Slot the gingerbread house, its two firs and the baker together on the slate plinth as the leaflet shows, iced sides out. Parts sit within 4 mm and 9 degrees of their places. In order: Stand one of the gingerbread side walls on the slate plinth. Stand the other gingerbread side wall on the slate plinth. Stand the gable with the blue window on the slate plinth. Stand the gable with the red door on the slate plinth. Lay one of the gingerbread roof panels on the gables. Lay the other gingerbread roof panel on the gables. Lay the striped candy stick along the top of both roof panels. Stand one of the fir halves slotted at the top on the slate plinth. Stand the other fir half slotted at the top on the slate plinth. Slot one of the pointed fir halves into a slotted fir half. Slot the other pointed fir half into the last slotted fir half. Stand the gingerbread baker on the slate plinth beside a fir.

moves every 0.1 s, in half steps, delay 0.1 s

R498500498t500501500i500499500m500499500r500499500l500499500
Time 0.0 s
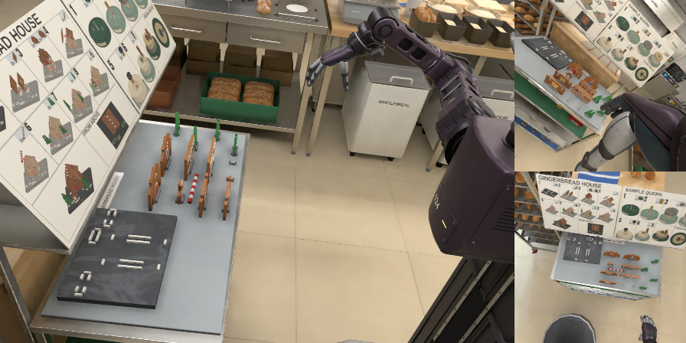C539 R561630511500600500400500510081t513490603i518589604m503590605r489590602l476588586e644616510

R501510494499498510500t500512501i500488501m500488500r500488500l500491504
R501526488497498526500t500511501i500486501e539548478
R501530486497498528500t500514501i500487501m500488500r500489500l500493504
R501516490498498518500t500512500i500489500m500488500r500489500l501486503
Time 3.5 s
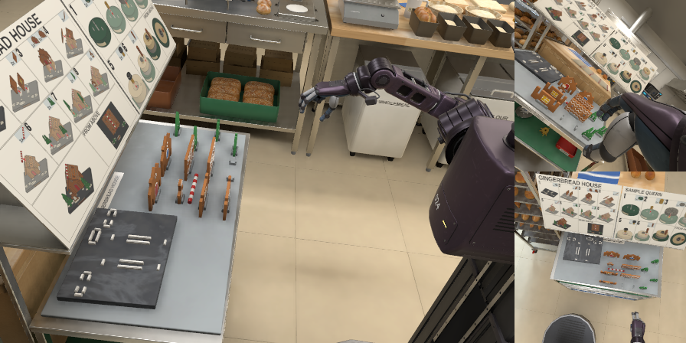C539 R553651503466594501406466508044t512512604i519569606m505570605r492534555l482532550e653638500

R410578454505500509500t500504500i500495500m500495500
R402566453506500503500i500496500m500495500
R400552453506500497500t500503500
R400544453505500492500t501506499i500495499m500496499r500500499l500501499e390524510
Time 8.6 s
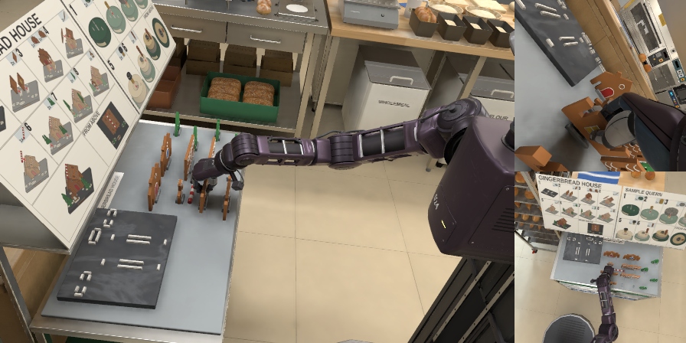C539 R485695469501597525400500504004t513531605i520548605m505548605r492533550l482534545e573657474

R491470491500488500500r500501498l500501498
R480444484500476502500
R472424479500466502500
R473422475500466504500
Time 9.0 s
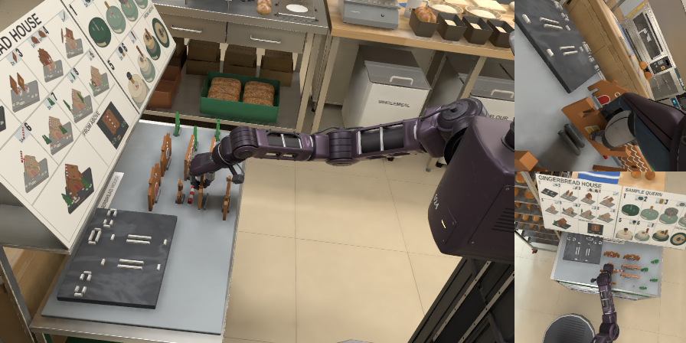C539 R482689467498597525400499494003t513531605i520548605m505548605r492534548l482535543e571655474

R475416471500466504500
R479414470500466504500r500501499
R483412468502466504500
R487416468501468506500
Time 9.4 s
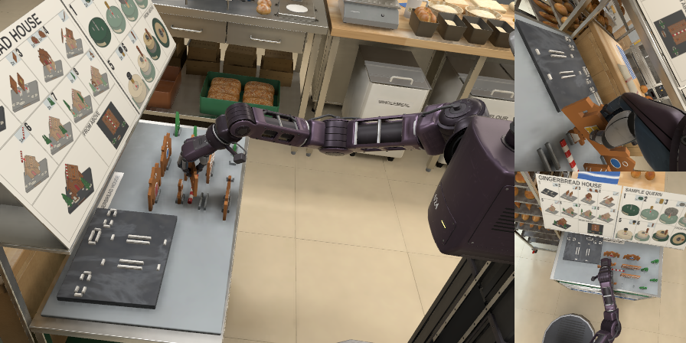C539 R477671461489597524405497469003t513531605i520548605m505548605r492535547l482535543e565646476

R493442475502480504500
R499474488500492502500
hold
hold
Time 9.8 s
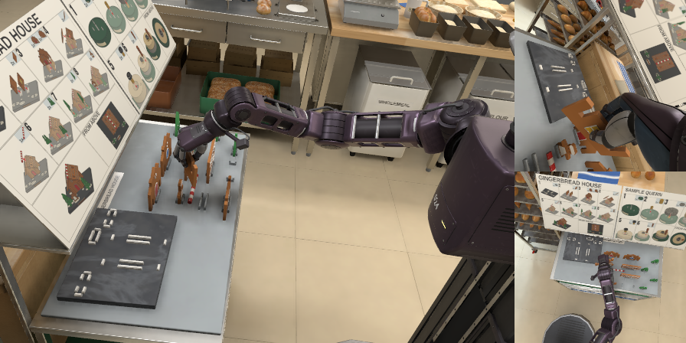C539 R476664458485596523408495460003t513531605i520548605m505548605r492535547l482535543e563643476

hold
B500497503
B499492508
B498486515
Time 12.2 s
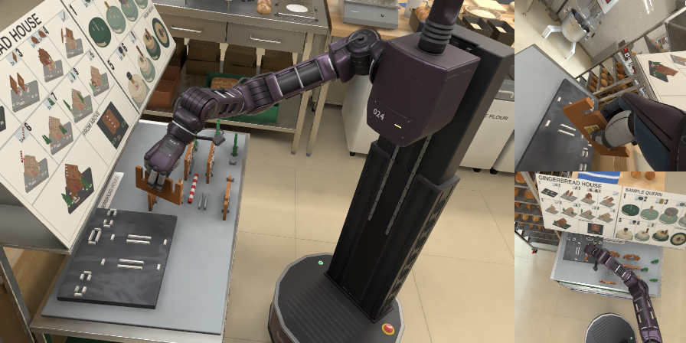C539 R462664435473596506462495408003t513531605i520548605m505548605r492535547l482535543e514643508

B494443559
B495448554
B495451551
B495456545
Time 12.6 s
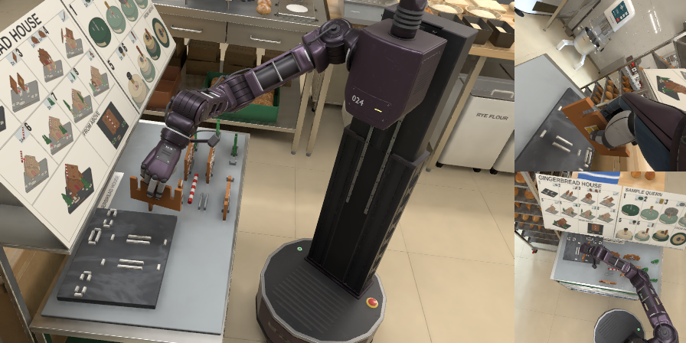C539 R462664427473596501480495402003t513531605i520548605m505548605r492535547l482535543e497643509

B495461540
B496465536
B496471531
B497477524
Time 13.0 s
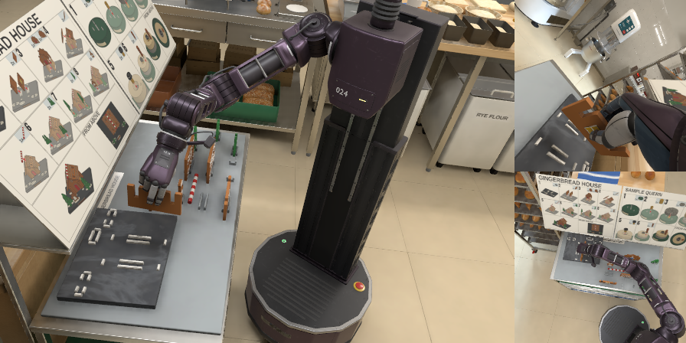C539 R462664423473596498491495401003t513531605i520548605m505548605r492535547l482535543e489643509

B497483517
B498489511
B499495506
hold
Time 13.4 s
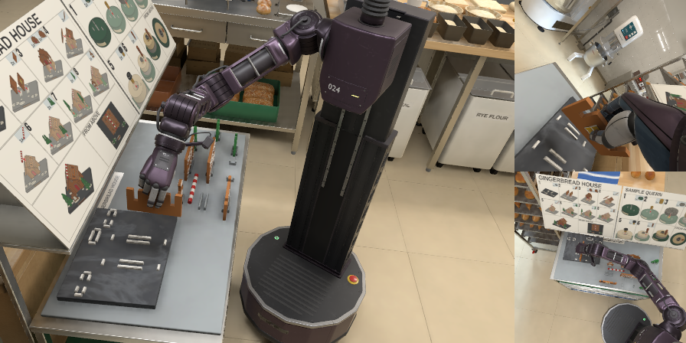C539 R462664422473596497494495400003t513531605i520548605m505548605r492535547l482535543e486643508

hold
hold
hold
hold
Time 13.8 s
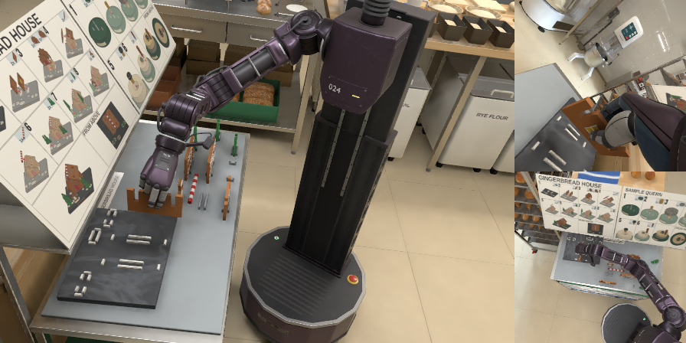C539 R462664422473596497494495400003t513531605i520548605m505548605r492535547l482535543e486643508

R504504500e500506500
R504518500e500520500
R504536500e500536500
R502550500e500548502
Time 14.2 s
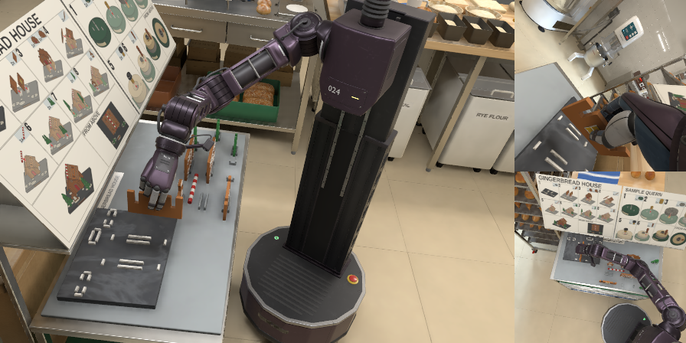C539 R463667422473596497494495400003t513531605i520548605m505548605r492535547l482535543e486646508

R502560500e502554502
R502554500e502552502
R504544500e500546500
R504540500e500544500
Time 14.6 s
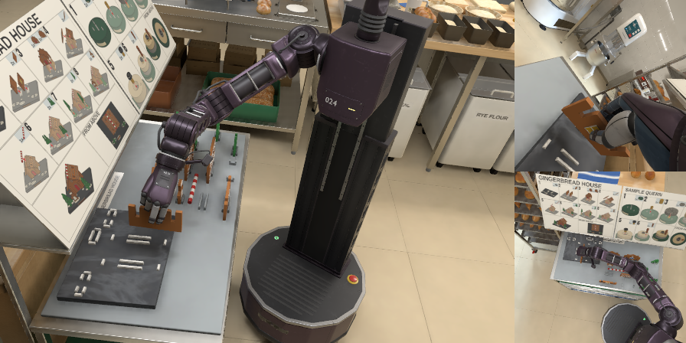C539 R462678422473596497494495400003t513531605i520548605m505548605r492535547l482535543e486656509

R504540500e500544500
R502542500e500546500
R502540500e498546500
R502530500e496538500
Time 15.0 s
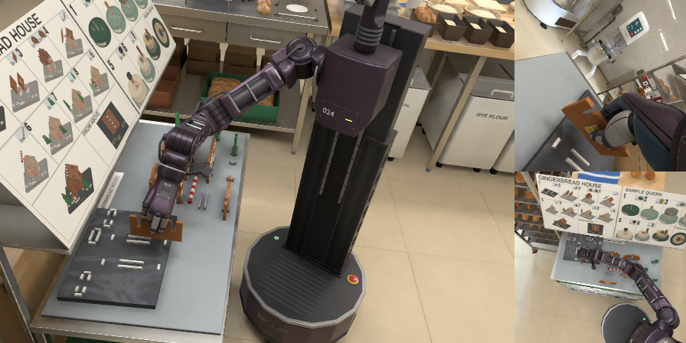C539 R462686422473596497494495400003t513531605i520548605m505548605r492535547l482535543e486663509

Re498520500
hold
hold
hold
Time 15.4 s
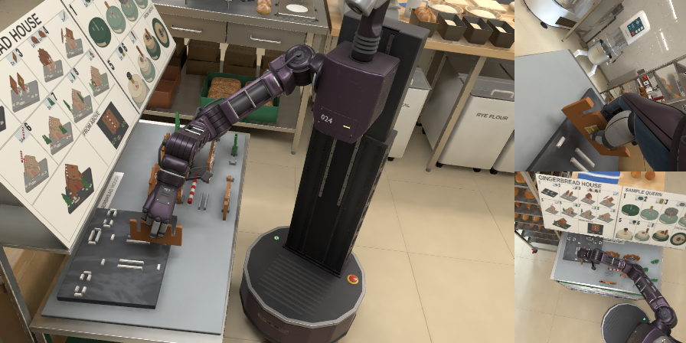C539 R462688422473596497494495400003t513531605i520548605m505548605r492535547l482535543e486667508

hold
R470506517506498499500
R440512530510494497500
R434514533510494497500
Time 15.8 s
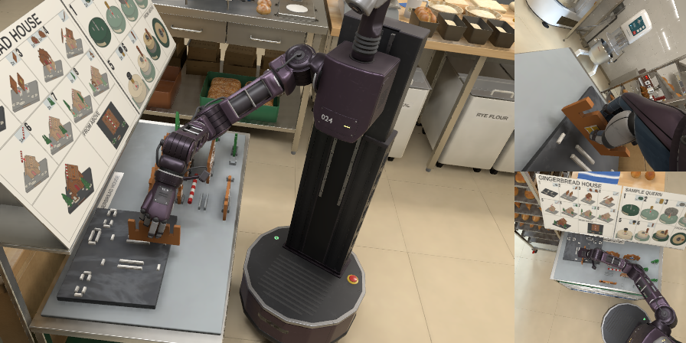C539 R459689423473596499495497400003t513531605i520548605m505548605r492535547l482535543e486667508

R453514523506496499500
R477508512
R491502505
hold
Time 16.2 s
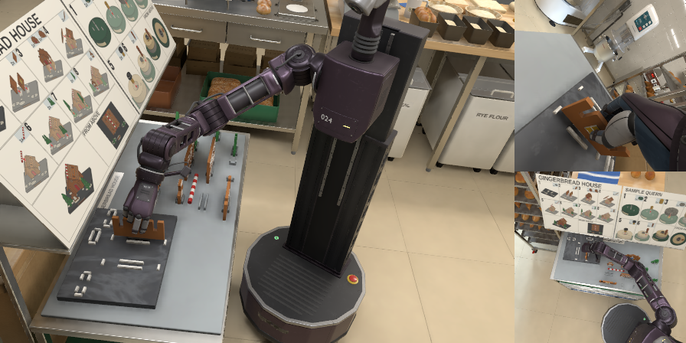C539 R451692427475597502498501400003t513531605i520548605m505548605r492535547l482535543e483664510

hold
hold
R502504502502500500500
R502510502
R504516500
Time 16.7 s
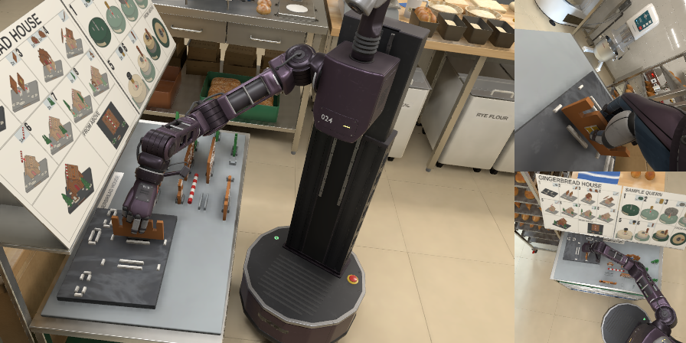C539 R450692428475597502498502400003t513531605i520548605m505548605r492535547l482535543e483664510

R504516500
R504512500
R502508500
R504504500
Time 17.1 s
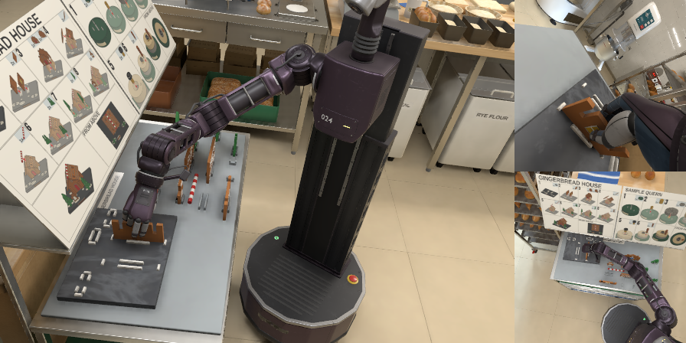C539 R450695428475597503498502400003t512532605i520548605m505548605r492535547l482535543e484665510

hold
Rt503512496m500495498r499501500
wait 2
Rt501506498i499496499m500497499
Rt499500500i500499500m499500500r501499500
Rt500498500i500502500m500502500
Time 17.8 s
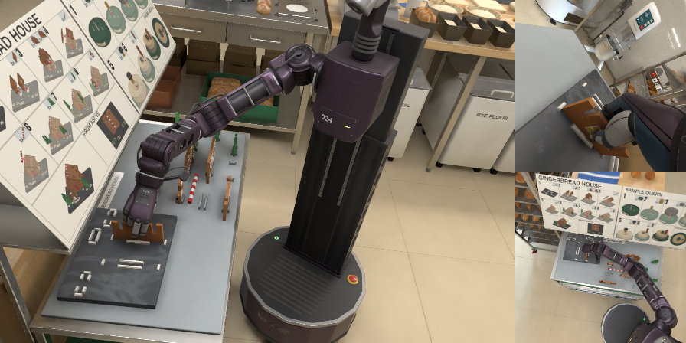C539 R450695428475597502498502400004t512531605i520548606m505548606r491536547l482535543e484665510

Rt500496500i500504500m500504500
Rt501493500i500508500m500508500r500500501l500500501
Rm500506500r500499505l501497503
Rt500496500i500503500m500503500r500499504l500499504
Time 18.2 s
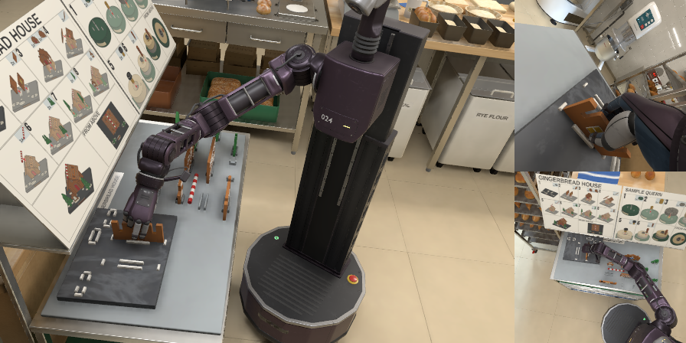C539 R451696428475597503498502400015t512526605i520553606m505554606r492535548l482535543e484666510

Rl501498504
Rr500500502l500500504
hold
R504490500l500500502
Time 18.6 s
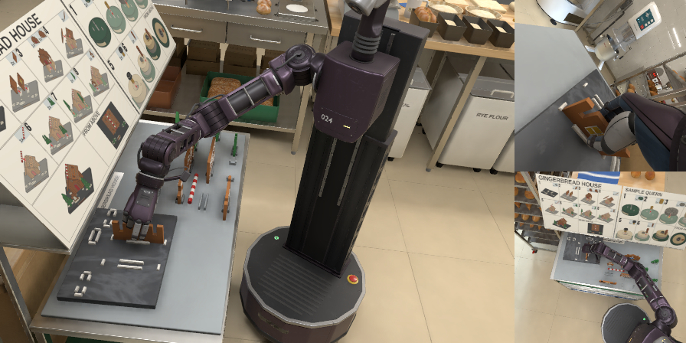C539 R451696428475597503498502400019t512524605i520555606m505555605r492534552l482533548e484666510

R508476501r499500502
R514456501t500501500l500500501
R518442502e486474502
R520440502496494504500r500500502e476468514
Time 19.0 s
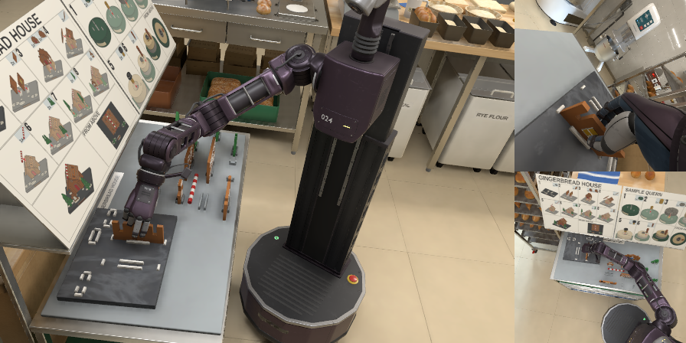C539 R452691428475597502498502400018t512524605i520555606m505555605r491534554l482533550e483663510

R520452504491482507500e475474529
R523468511487472507500t500495500i500505500m500505500e478488540
R530478517489464507500e483498544
R540486524491460507500
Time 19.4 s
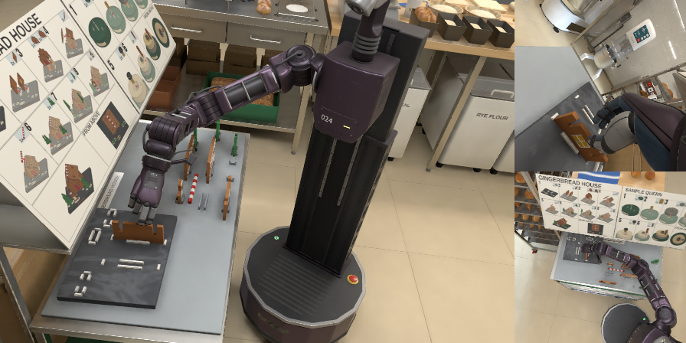C539 R455682428471596495507497400019t512524605i520555606m505556605r491534555l482533550e479660515

R545490531493458507500
R548494537495458508500
R550496544495458508500
R551498546495458506500
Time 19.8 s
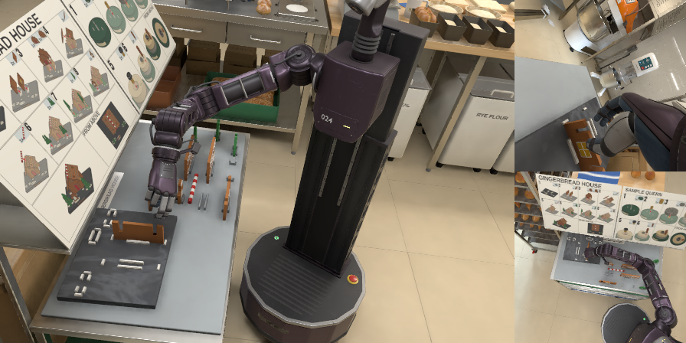C539 R462680433469594483534494406028t512519605i520560606m505560605r492534556l482533550e477661524

R553498548497458506500
R553498550497458506500
R553500550497460506500
R555502552497458506500
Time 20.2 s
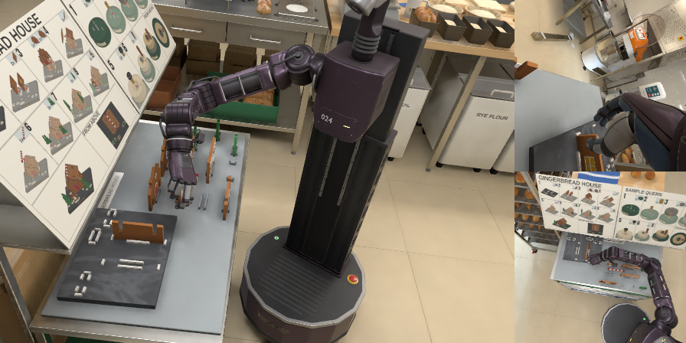C539 R472680442471591472558493419028t512519605i520560606m505560605r492534556l482533550e475662533

R557502552497458506500
R557500554497458506500
R556502556496458504500
R554504558498458504500
